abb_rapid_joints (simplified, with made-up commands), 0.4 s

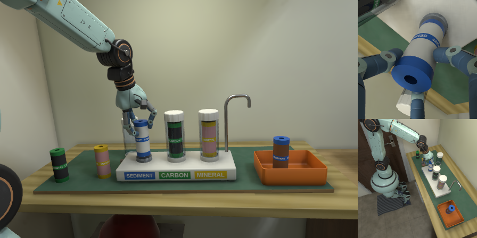R joints 28 -2 115 8 38 -127, 406 -203 175, 32 -14 -94, -6 98 -17, 40, tips 0 -28 146, 26 15 146, -23 13 146. Torso joints 255. Base. Camera -383 -359 385, 97 4 -23, 2 -100 -6
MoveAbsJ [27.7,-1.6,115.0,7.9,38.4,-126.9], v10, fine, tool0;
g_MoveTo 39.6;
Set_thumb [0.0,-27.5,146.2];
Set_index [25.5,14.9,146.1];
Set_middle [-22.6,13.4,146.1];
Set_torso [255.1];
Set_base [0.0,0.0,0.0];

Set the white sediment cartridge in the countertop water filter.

MoveAbsJ [27.6,-1.0,115.9,8.1,36.9,-127.1], v30, fine, tool0;
g_MoveTo 24.9;
Set_thumb [0.0,-12.2,140.4];
Set_index [6.9,2.9,137.2];
Set_middle [-6.3,0.8,138.0];
